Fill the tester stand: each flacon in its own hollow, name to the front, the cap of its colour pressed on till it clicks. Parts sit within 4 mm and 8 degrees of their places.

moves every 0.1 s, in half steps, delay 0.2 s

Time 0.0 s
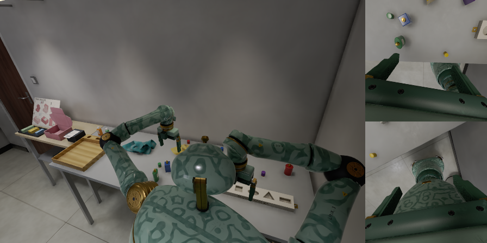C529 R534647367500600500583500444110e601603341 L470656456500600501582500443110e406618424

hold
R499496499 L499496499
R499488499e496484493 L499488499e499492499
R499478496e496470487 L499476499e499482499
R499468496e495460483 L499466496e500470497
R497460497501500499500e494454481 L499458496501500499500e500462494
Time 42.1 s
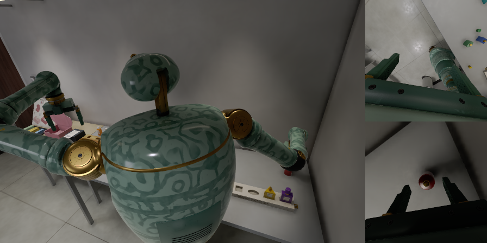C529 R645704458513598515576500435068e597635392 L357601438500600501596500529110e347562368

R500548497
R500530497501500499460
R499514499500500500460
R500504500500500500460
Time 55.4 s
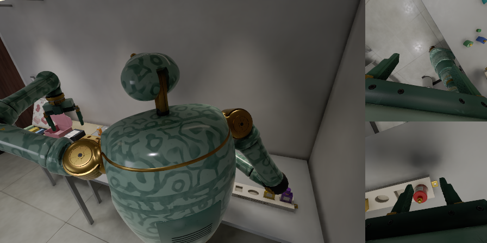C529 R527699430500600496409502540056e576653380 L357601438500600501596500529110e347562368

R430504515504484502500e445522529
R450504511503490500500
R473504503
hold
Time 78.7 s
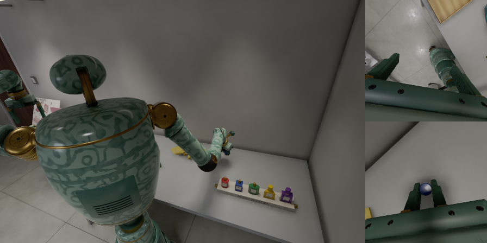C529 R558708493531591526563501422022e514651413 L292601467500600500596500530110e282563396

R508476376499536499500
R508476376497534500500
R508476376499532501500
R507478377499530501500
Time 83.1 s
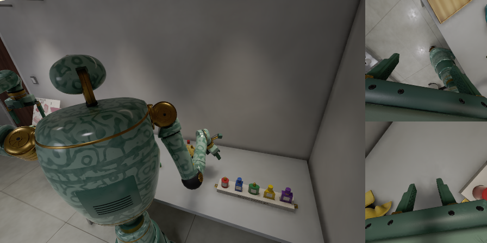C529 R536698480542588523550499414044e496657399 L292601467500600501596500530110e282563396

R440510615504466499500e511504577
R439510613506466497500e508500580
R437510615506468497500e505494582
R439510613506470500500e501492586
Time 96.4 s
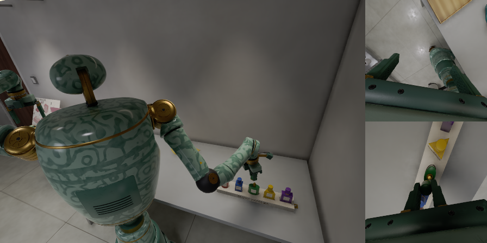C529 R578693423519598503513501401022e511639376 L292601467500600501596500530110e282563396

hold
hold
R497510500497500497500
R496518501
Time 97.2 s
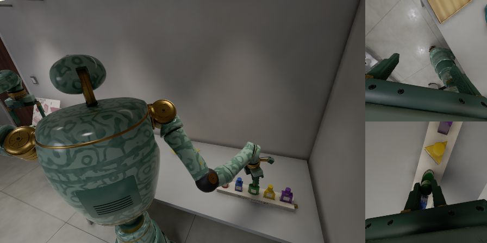C529 R579700422521598501511499401022e510641379 L292601467500600501596500530110e282563396

R501516499
R501514499
hold
R501514499
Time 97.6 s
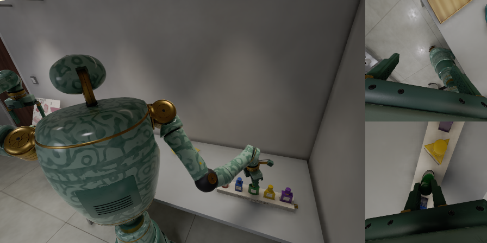C529 R580703422522598501511499401022e510642380 L291601467500600501596500530110e282562396

hold
hold
R500506500
R500500500500500500516
hold
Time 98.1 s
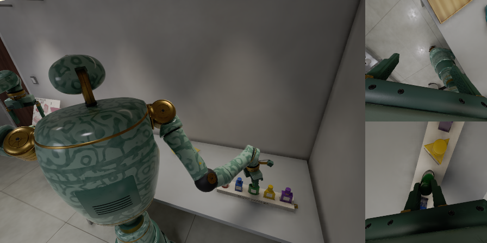C529 R579703422521598501511499401022e510642380 L291601466500600501596500530110e282563396

hold
hold
R499494501500500500509
R501472504e500498497
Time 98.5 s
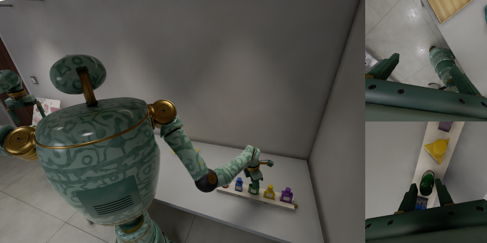C529 R579704422521598501511499401038e510642380 L292601467500600501596500530110e282563396

R505448509500500500523
R513434529
R519430548500498500510
R524440556
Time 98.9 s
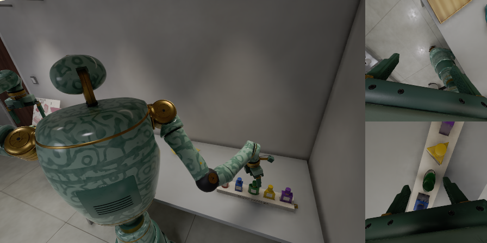C529 R580696424522598501511499401070e511641379 L292601467500600501596500530110e282563396

R524454556
R521468546
R516478535
R508488520
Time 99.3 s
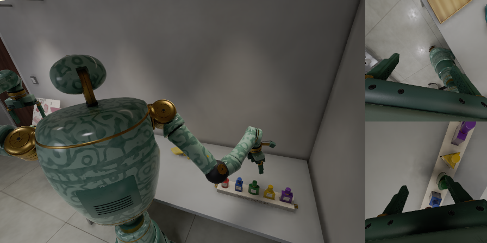C529 R585684436522598501512499401080e520636384 L292601467500600501596500530110e282563396

hold
R500500500
hold
hold
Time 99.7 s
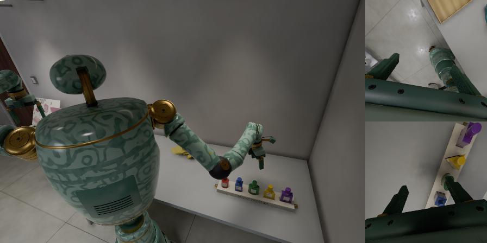C529 R587682439522598501512499401080e524635388 L292601467500600501596500530110e282563396

hold
hold
hold
hold
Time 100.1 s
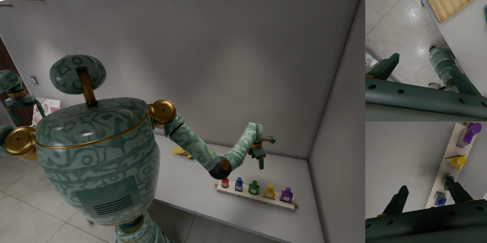C529 R587682439522598501512499401080e524635388 L292601467500600501596500530110e282563396

hold
hold
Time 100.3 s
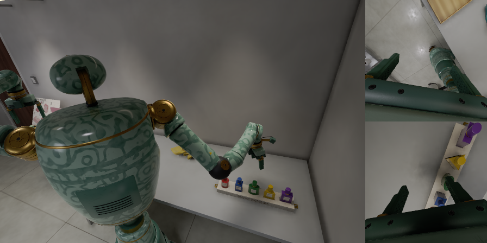C529 R587682439522598501512499401080e524635388 L292601467500600501596500530110e282563396

hold
hold
hold
hold
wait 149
done
